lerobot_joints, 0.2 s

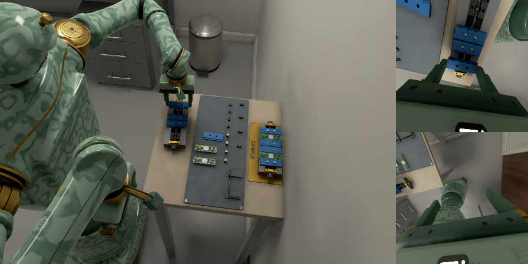R joints 136 54 -95 125 -98 120 -148, 348 -212 1155, 0 0 -100, 0 -100 0, 110. L joints 74 67 -74 130 114 -110 13, 373 275 922, 1 0 -100, -100 -8 -1, 70. Torso joints 306. Base. Camera 525 -419 1804, -6 55 -83, 99 13 1
{"right_j1.pos": 136.0, "right_j2.pos": 53.6, "right_j3.pos": -95.4, "right_j4.pos": 125.1, "right_j5.pos": -98.5, "right_j6.pos": 120.4, "right_j7.pos": -148.4, "right_grip.pos": 100, "left_j1.pos": 74.2, "left_j2.pos": 66.7, "left_j3.pos": -74.3, "left_j4.pos": 130.3, "left_j5.pos": 114.1, "left_j6.pos": -110.4, "left_j7.pos": 12.7, "left_grip.pos": 63, "t1.pos": 306.1, "forward.pos": 0.0, "left.pos": 0.0, "turn_left.pos": 0.0}

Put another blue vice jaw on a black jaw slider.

{"right_j1.pos": 136.1, "right_j2.pos": 53.6, "right_j3.pos": -95.4, "right_j4.pos": 125.2, "right_j5.pos": -98.5, "right_j6.pos": 120.4, "right_j7.pos": -148.4, "right_grip.pos": 100, "left_j1.pos": 72.8, "left_j2.pos": 66.9, "left_j3.pos": -74.6, "left_j4.pos": 130.9, "left_j5.pos": 112.4, "left_j6.pos": -109.3, "left_j7.pos": 12.3, "left_grip.pos": 59, "t1.pos": 306.1, "forward.pos": -0.1, "left.pos": 0.0, "turn_left.pos": 0.0}
